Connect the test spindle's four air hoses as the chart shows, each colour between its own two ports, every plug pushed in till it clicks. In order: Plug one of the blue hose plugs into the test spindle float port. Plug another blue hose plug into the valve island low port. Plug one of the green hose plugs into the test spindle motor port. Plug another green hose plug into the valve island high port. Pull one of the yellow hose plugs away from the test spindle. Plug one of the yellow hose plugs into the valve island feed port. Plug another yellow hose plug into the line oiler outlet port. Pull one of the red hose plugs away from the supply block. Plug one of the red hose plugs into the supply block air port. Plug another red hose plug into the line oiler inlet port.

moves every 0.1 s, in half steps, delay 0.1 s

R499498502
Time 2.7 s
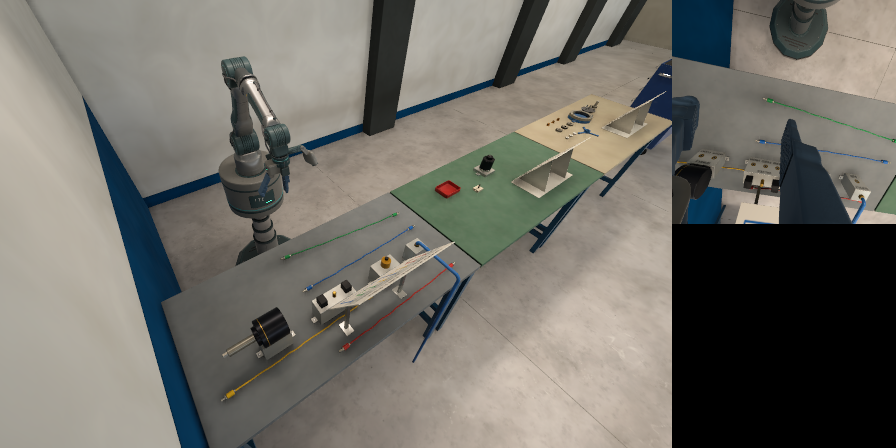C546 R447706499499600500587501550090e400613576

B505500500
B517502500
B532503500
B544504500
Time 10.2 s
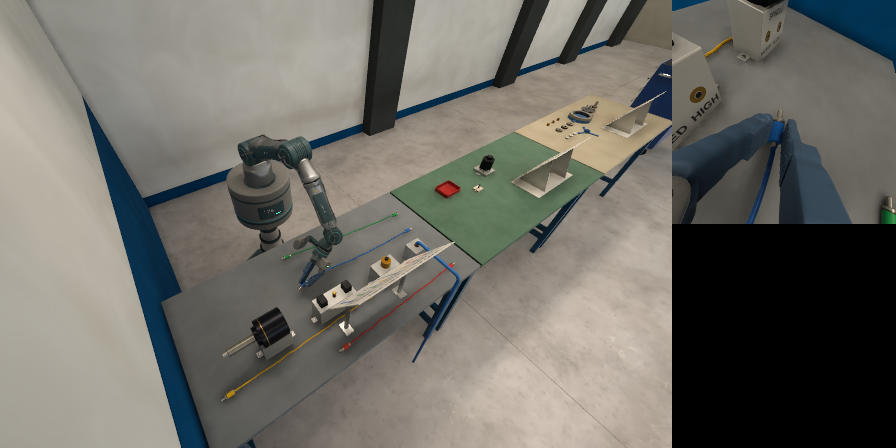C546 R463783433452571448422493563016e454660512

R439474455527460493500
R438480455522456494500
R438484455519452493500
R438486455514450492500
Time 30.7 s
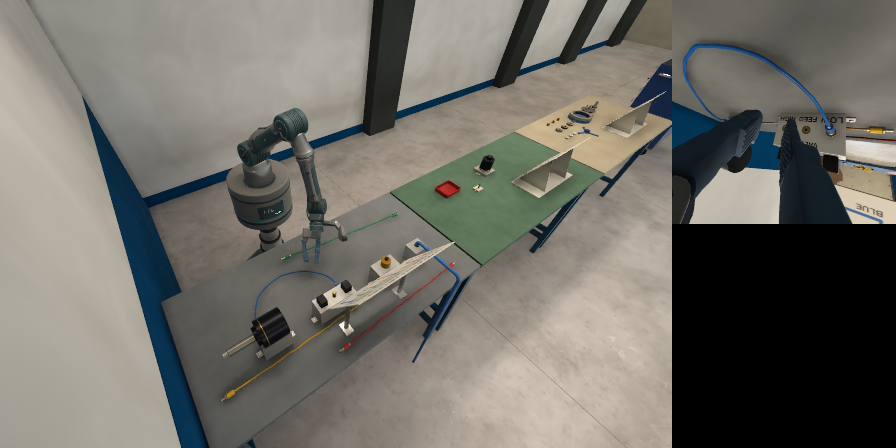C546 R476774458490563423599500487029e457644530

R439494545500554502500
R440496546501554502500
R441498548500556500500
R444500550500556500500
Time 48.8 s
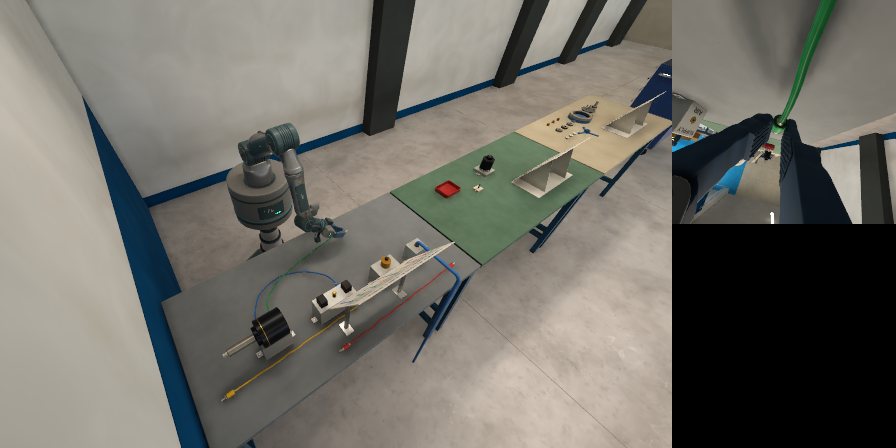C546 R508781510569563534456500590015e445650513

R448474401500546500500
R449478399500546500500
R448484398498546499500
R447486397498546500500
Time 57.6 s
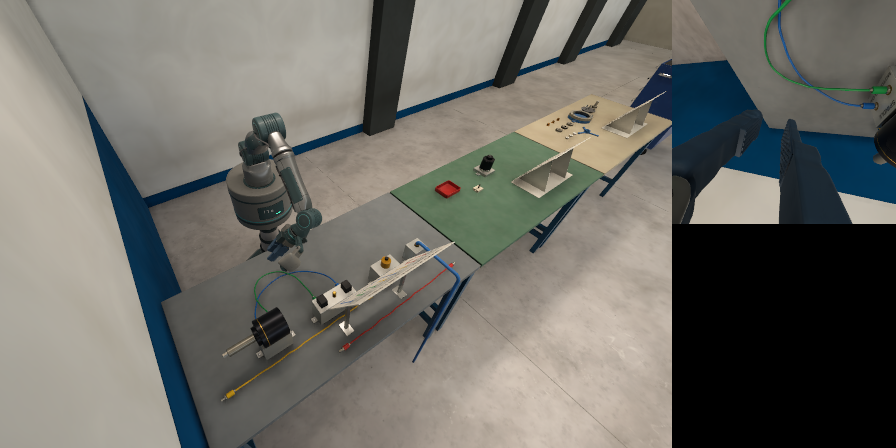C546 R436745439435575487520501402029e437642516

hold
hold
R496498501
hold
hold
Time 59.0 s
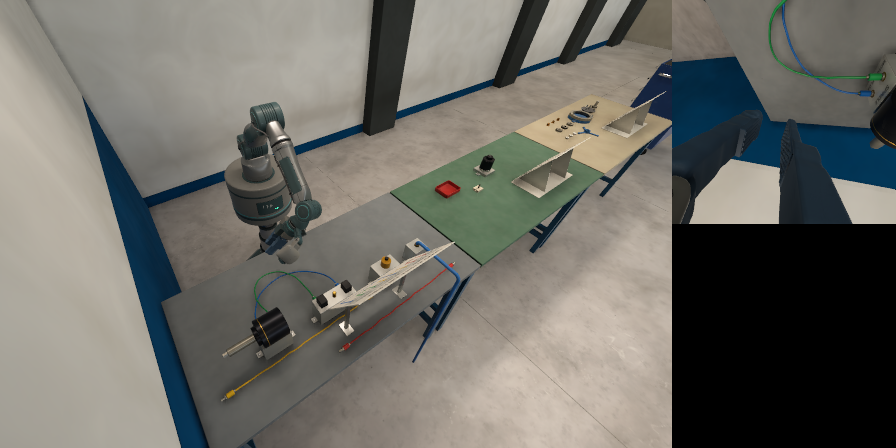C546 R435732439435575487520500402029e437630516

R500460502e503466495
R498460502e503466495
R498466502e504468493
R500478502e504480491
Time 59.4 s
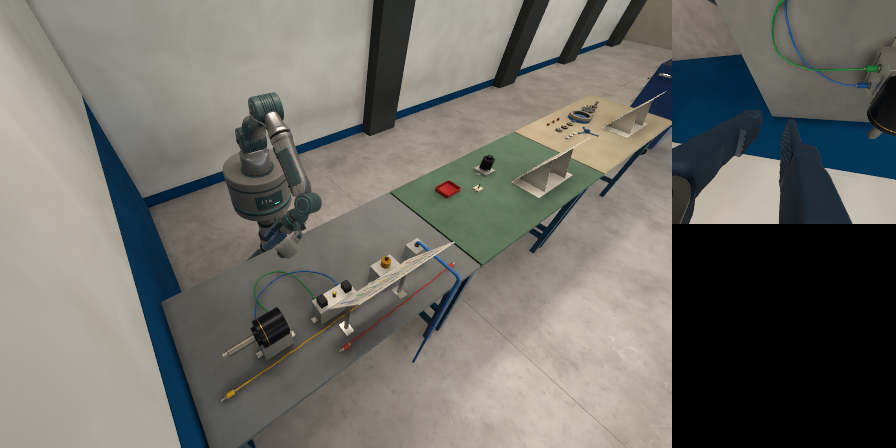C546 R435724439435575487520500402029e437621516

hold
hold
hold
hold
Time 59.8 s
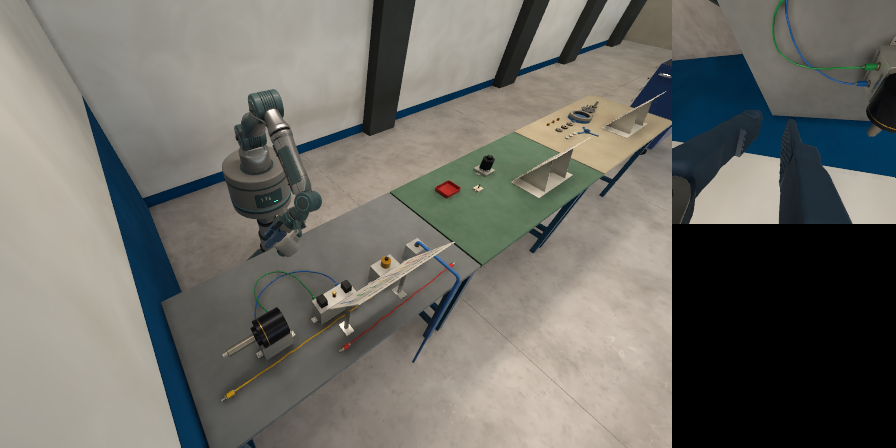C546 R435723439435575487520501402029e437620516

R497496504
B502498500
B507492500
B515485501
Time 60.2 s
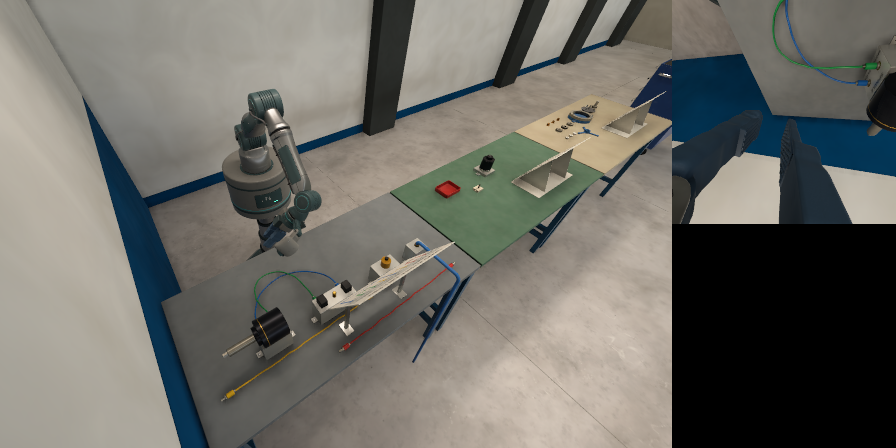C546 R435723438435575487520500402029e437620514

B522477501
B528470501
B534464501
B539459501
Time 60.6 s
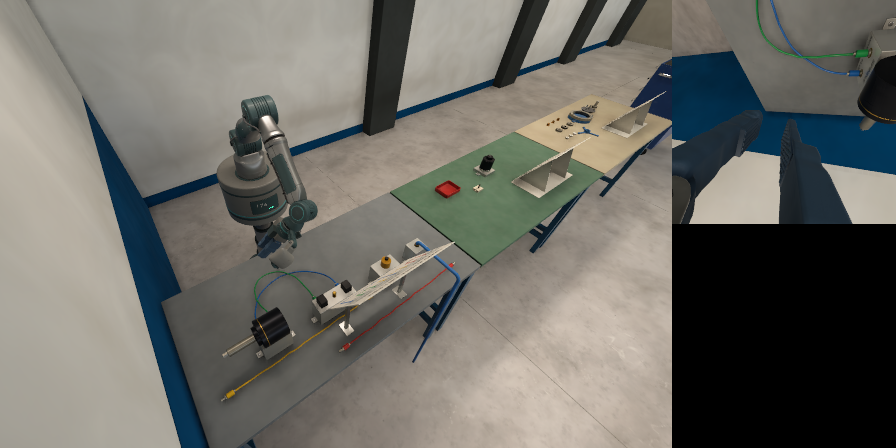C546 R430723421435575487520500402029e432620497

B542455501
B545453501
B546451501
B546451501
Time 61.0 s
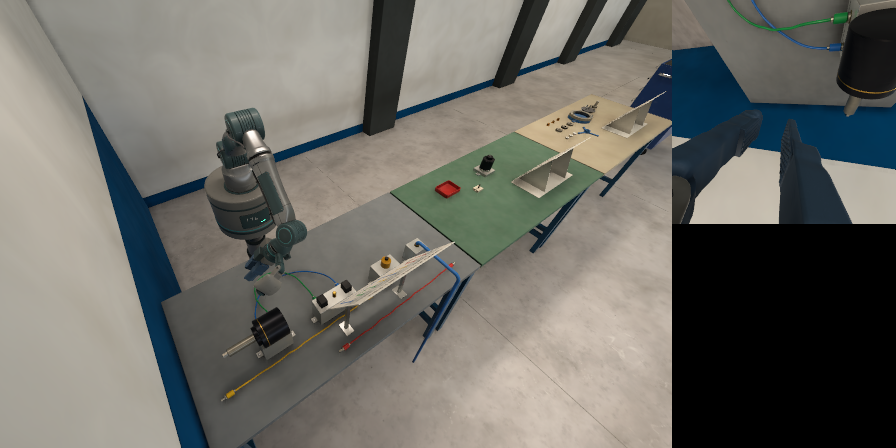C546 R423723394435575487521500402029e424620471

B545453501
B543455501
B539458501
B535463501
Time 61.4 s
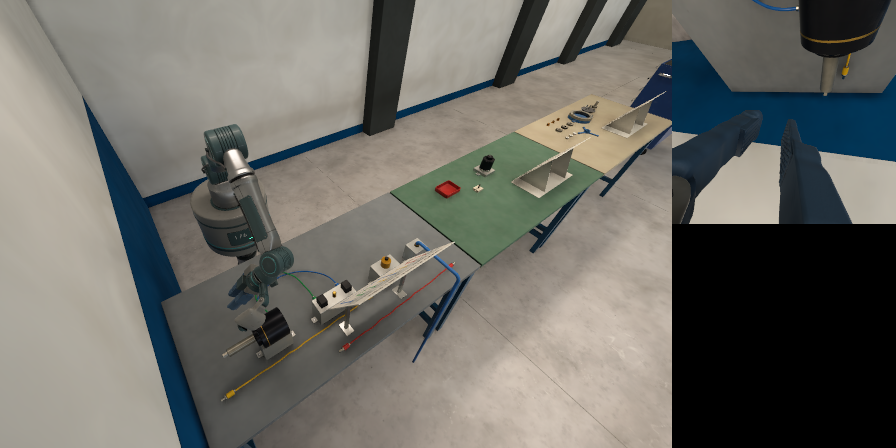C546 R416723368435575487521501402029e417620445

B529470501
B523476501
B516483501
B508491500
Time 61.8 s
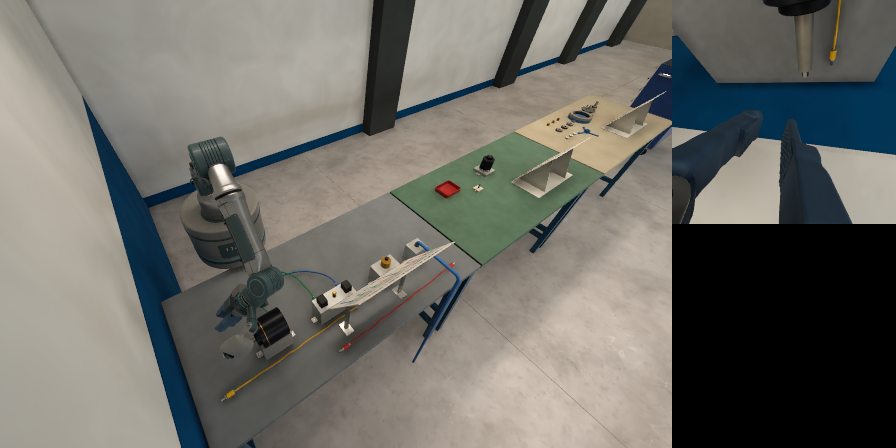C546 R412723354435575486521501402029e413620431

hold
hold
hold
hold
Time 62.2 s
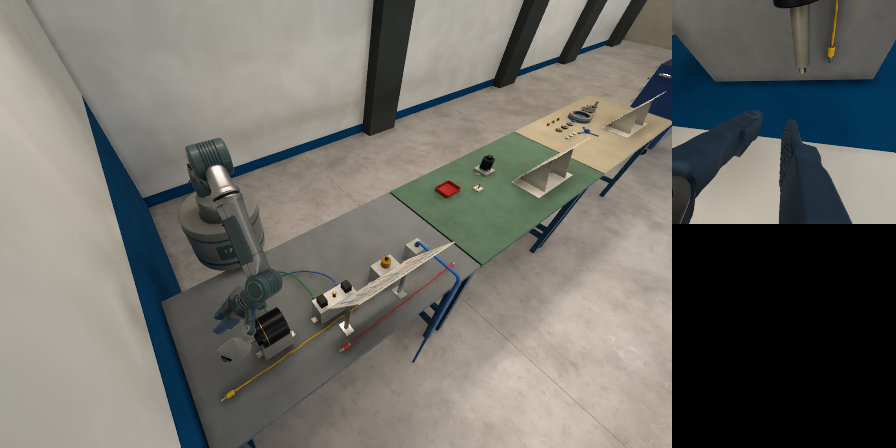C546 R412723354435575486521500402029e413620430

hold
hold
hold
R502504480500500500503
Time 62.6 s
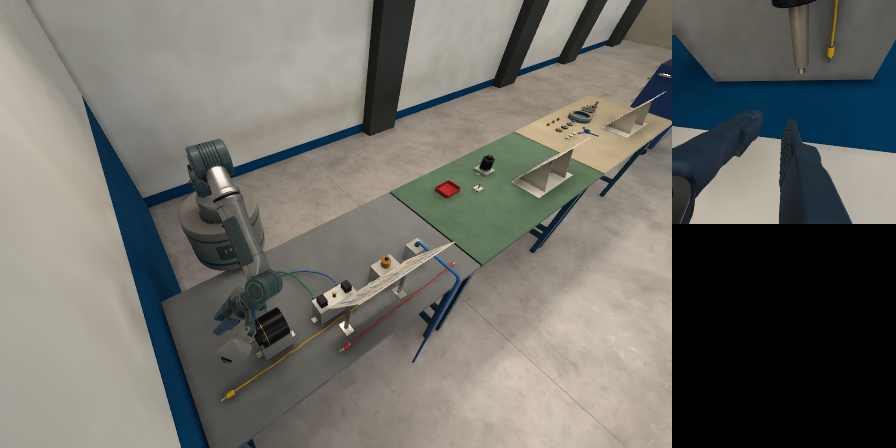C546 R412723353435575486521501402029e413620430

R504514454
R504528431500500498500
R505534419
R504544417
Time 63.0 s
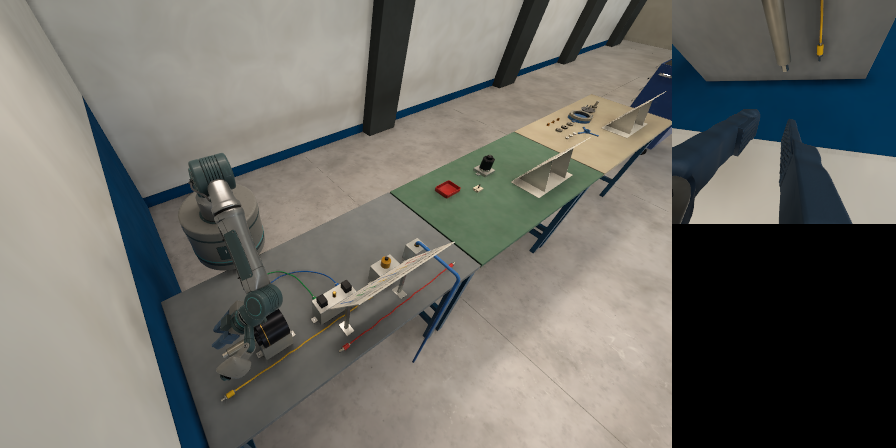C546 R413729339436576487521501402032e414632421

R503556423498498498500
R502570435
R499582451
R496592470
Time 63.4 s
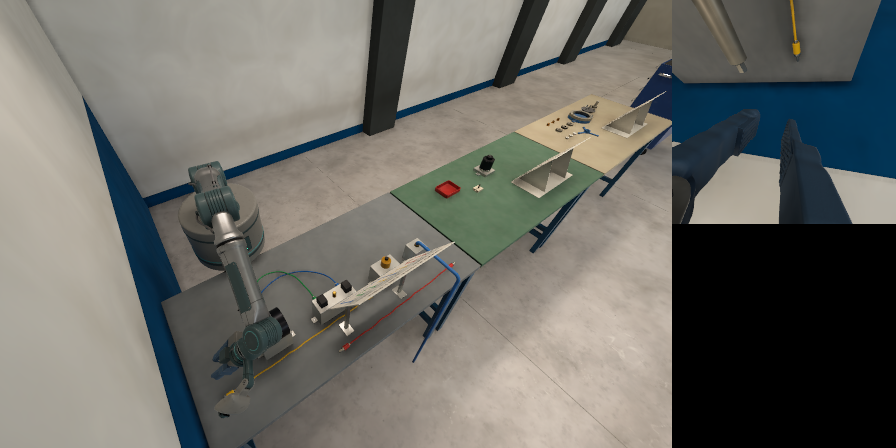C546 R413744325437576488521501402032e416652410

R492598488497498497500
R492600500
R491598504
R492592507
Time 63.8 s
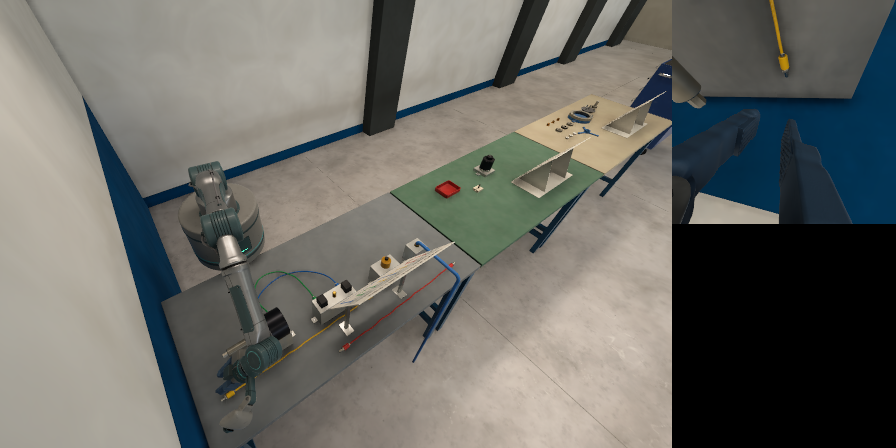C546 R412766323437577487521500402032e416667406

R492582507
R494564509500498498500
R496544507
R499520506498500498500
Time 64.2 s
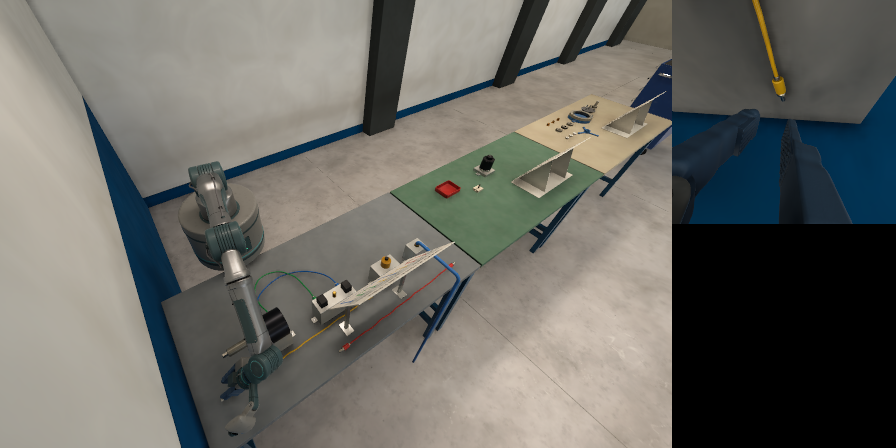C546 R411781324438577486522500402032e417677404

R499506504
hold
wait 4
R501496504
hold
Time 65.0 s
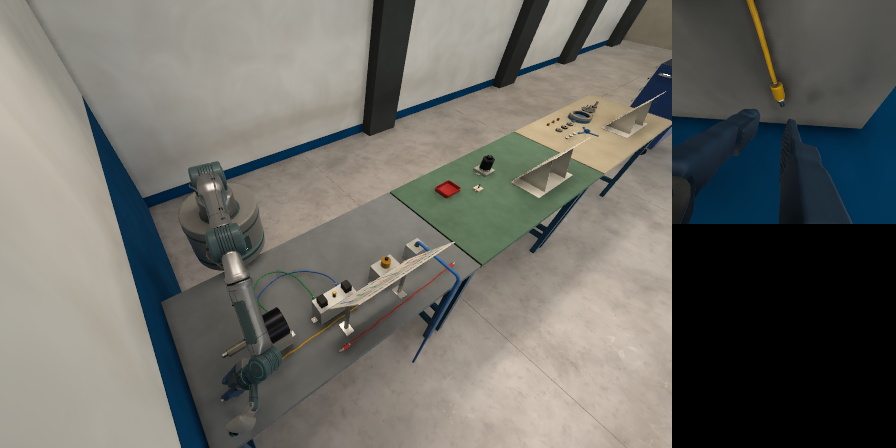C546 R411782324438578486522500402032e417677404

hold
hold
R499516506
R498534510
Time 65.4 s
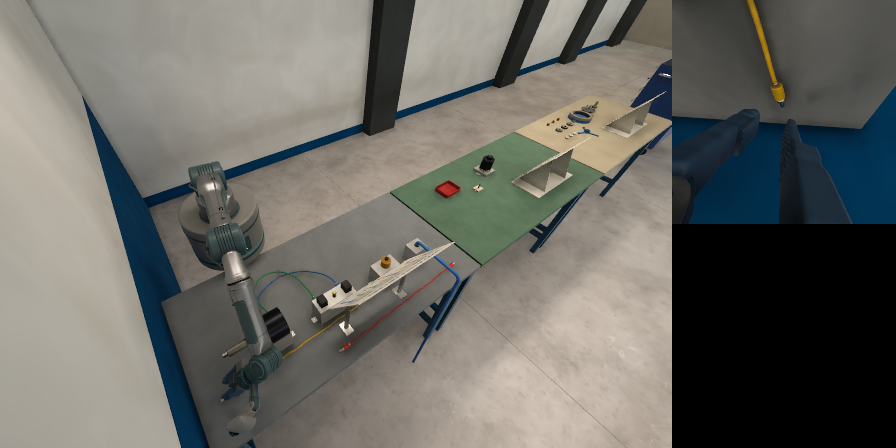C546 R411783324438578486522500402032e417678404

R498546512500498500500
R500544510
R501536506
R499526504
